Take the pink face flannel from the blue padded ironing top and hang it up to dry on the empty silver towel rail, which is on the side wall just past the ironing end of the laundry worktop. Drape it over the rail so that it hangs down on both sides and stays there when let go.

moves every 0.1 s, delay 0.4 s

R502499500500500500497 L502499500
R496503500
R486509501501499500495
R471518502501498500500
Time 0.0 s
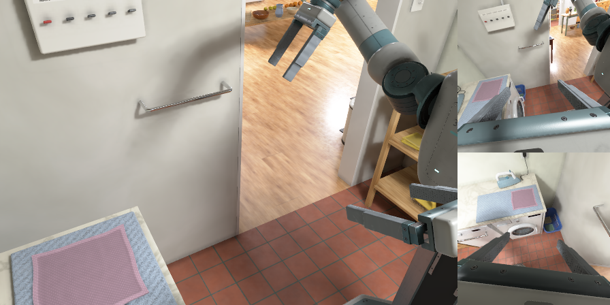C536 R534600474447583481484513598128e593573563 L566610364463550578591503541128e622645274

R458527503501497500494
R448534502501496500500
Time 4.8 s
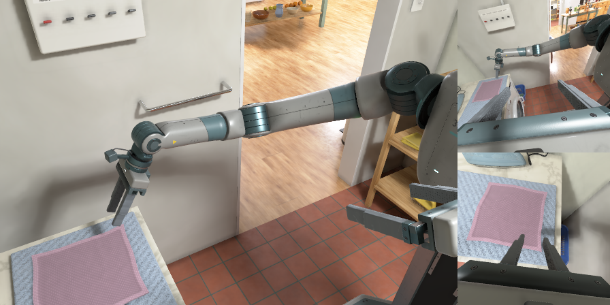C536 R419699436456587477454500589050e523650491 L566610364463550578591503541128e622645274

R500516500
R501510499
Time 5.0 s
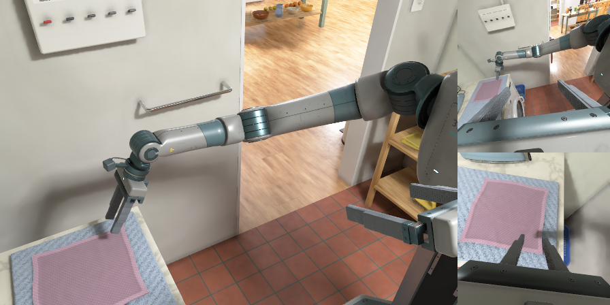C536 R417704435456587477454500589050e523651490 L566610364463550578591503541128e622645274

hold
hold
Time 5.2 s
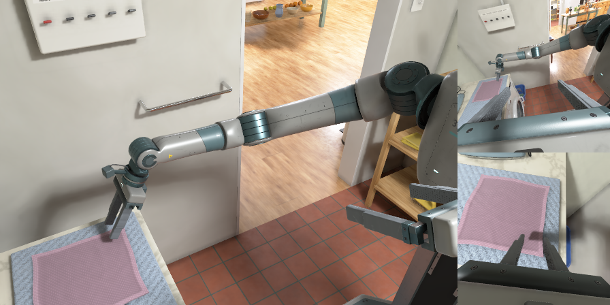C536 R416709435456587477454500589050e523652487 L566610364463550578591503541128e622645274

R502499500
hold
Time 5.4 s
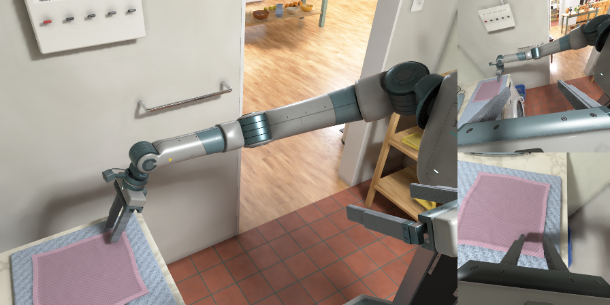C536 R416711435456587477454500589050e523653487 L566610364463550578591503541128e622645274

hold
R502502500
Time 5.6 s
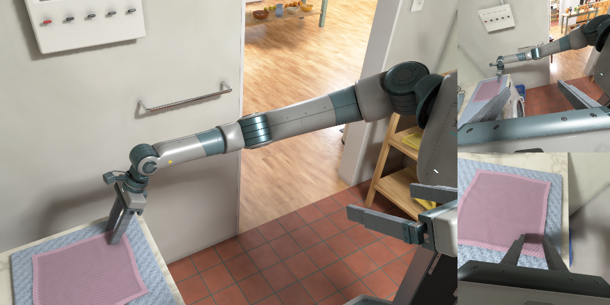C536 R416713435456587477454500589050e523653486 L566610364463550578591503541128e622645274

R502503500
R502504500
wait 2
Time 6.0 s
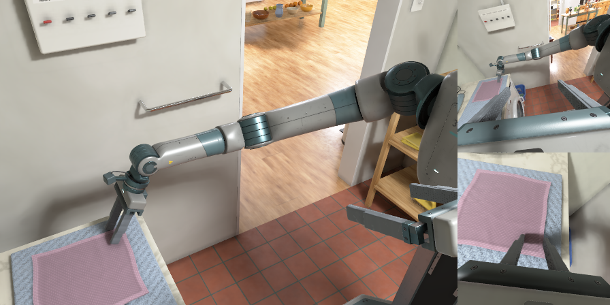C536 R416713435456587477454500589050e524653486 L566610364463550578591503541128e622645274

hold
R502502500500500500490
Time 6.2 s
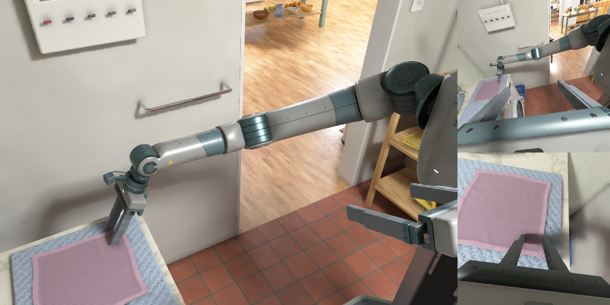C536 R416713435456587477454500589050e524653486 L567610364463550578591503541128e622645274

R503502500500500500490
R503501501500500500490
